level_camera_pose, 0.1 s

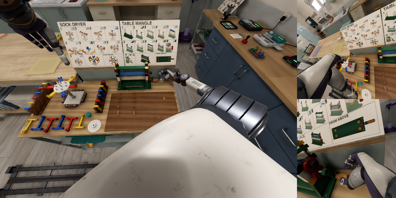R 99 624 625, -84 54 6, 5 -3 100, 35, tips 15 22 125, 24 72 125, 6 72 126, -10 40 66, -21 39 59. L -317 214 334, 0 100 0, 63 0 -78, 96, tips 15 12 123, 21 -106 124, 4 -106 125, -13 -107 122, -28 -104 102. Base. Head -39 57. Camera 692, 0 84 54, 100 0 0
R525656406416554506505497600035t500500500i500500500m500500500r500500500l500500500 L421554333500600500563500422096t500500500i500500500m500500500r500500500l500500500 B500500500 E500500

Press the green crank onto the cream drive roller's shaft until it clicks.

R524659406424564504504500600035
